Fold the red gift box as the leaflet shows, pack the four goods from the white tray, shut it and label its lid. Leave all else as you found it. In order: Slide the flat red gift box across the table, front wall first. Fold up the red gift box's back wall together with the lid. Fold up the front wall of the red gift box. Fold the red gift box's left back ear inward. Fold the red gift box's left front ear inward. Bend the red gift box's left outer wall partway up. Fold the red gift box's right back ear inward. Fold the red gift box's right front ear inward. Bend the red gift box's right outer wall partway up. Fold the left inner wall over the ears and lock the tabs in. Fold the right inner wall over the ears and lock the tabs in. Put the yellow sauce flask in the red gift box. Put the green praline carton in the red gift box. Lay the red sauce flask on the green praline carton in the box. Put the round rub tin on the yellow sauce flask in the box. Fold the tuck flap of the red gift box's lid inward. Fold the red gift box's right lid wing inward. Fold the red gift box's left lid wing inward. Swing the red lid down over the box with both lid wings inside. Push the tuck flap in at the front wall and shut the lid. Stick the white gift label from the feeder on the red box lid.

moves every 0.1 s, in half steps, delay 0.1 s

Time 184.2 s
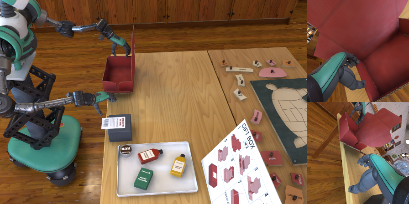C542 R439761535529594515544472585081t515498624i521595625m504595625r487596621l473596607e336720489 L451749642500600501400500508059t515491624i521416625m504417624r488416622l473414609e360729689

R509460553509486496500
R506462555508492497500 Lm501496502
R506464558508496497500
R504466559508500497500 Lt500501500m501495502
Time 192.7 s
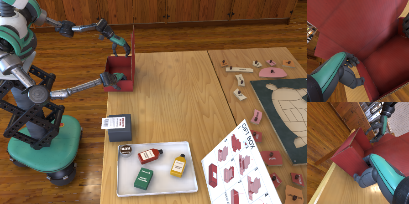C542 R453765580530594517500482598011t516537621i520563624m504564624r488565621l472564609e366726515 L451749642500600500400500508048t515481624i521417625m504419624r488416622l473414609e360728689

Lt500509501
hold
hold
R501514494493502488500t504517494i500487496m500492498 L476504498502498493500i500499500
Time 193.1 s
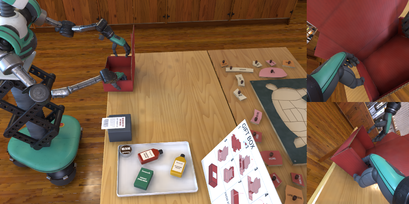C542 R453764580530595513500486599011t516537622i520563624m504563624r487563620l472563609e366725515 L451749642500600500400500508048t515481624i521417625m504419624r488416622l473414609e360728689

R498514497488504474500t503511496i500490497m500494498r500498500 L451486494504494482500
R496512498486504468500t502507498i500492498m500495499r500499500 L418480491505490466500t500507500
R497512500486502465500t502505499i500494499m500496499 L402486489505488456500t500503500
R496512501486502465500t502504499l500501501 L426506491505490459500
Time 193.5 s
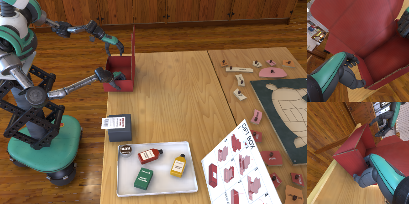C542 R453765580546588506500494600012t517535622i521563624m504563624r487563621l472561608e362726511 L439746641517598504401517503058t515489625i521416625m504416625r488416622l473414609e352732694

R497510502488502467500t501503499i500495499m500497499r500500501 L465522494504490465500t500501500
R498508501492502479500i500496499m500498499 L492534496503490470500e459516508
R503506500497500492500t501503499i500497499l500499500 L502536496504492475500
R520506500502498499500t500505499i500495499m500497499r500499500 L516524498504494485500
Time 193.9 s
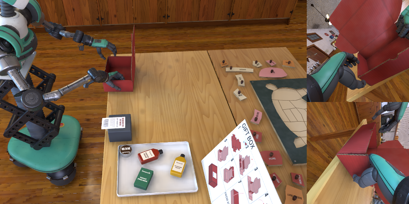C542 R453765580562578499501501600013t517534623i521563624m504562624r487563622l472562609e357728508 L433751640540591508409541497059t515491625i521416625m504416625r488416622l473414609e338738699

R537504500500494500500i500496499m500498500 L530510497501494494500
R548504501500494500500l500499500 L539502499500494500500
R551506502500494500500r500499500 L540502497500494500500
R550506503501494502500 L539502499500494500500
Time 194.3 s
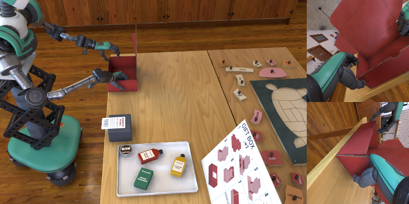C542 R460765580563578501497501600013t516533623i521562624m504561624r487562621l472561609e361728511 L439753640544589511411545494060t515491625i521416625m504416625r488416622l473414609e339740696

R545506504500494497500i500497500l500499500 L536502498500494500500
R527506502498496484500r500499500 L522506499
R508510501496498471500 L506512498500498500500
R498516501497498472500i500496499l500499500 L497514500
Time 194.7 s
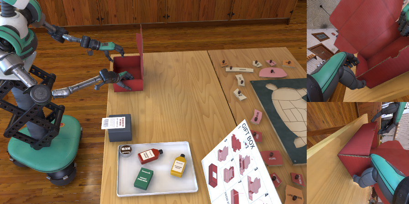C542 R468765581568573503494502600014t516533623i521562625m504561625r487561621l472560609e366727517 L445754639544589513411545491060t515491625i521416625m504416625r488416622l473414609e343740691

R497524500500498480500 L494514499
R497534500500498483500r500499500
R496544498500498483500t498507498m500498500l500499500
R498546497501498484500 Lm499505500
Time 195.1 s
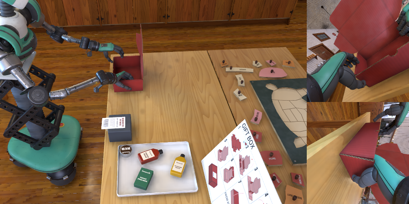C542 R468765581575566502495504600014t518532624i521561625m504560624r487560621l472559609e363729515 L444754639545589513412546491062t515491625i521416625m504412625r488416622l473414609e342740691

Rr500499500
L506510501m499506500
R498544497 Lm499507500
R498542497r500499500 Lm500508500
R500532497501494494500 L506512501
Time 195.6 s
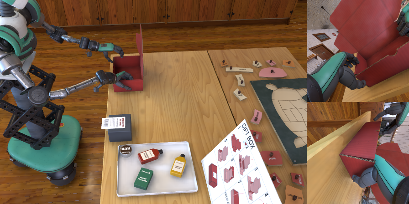C542 R468765581575566501496504600013t518532623i521561625m504560625r488559621l472559609e363729516 L444754639545588512412546491061t515491625i521416625m504412625r488416622l473414609e342741691

R502520499500496507500 L504516502m500508500
R504512499500496513500 L503518500m500509499
R509504498498498517500 L503520500
R510502500497500522500 Lm500509500
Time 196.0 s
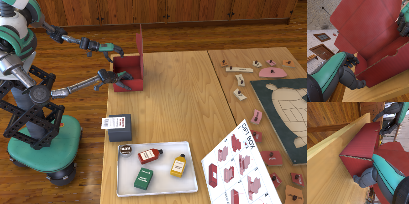C542 R467766581568573501494505600014t515532623i521562625m504560625r487558621l472559609e366727517 L444755639546588513412547491061t515491625i521416625m504413625r488416622l473414609e342741691

R509502498495502526500
R509504498493502530500 Lm501509500
R510506497493502530500 Lm501510500
R510506497493502530500
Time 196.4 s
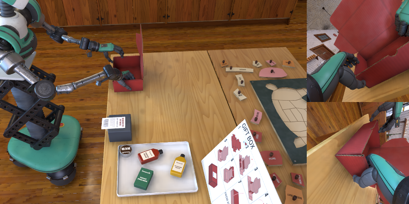C542 R468765581551586497493508599014t516533623i521562625m504561625r487559622l472559609e374721524 L444755639546588513412547491061t515491625i521416625m504414625r488416622l473414609e342741691

R509508496493502530500 Lm501510500
R506508495496502521500 Lm500511500
hold
hold
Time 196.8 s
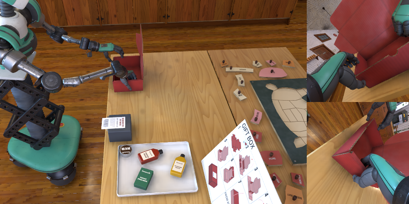C542 R468766581537593493492510599014t516533623i521563625m504561625r487559622l472559609e379717529 L445755639546588513412548491060t515491625i521416625m504414625r488416622l473414609e342741691

R502508493504500502500t500509498i500493498m501496499r500498499 Lm501511501
R504508492510500503500t501517495i499488497m501494498r500497499
R504508492512502503500t502523491i499485495m501492497r501496499 Lm501512500
R503506490511502502500
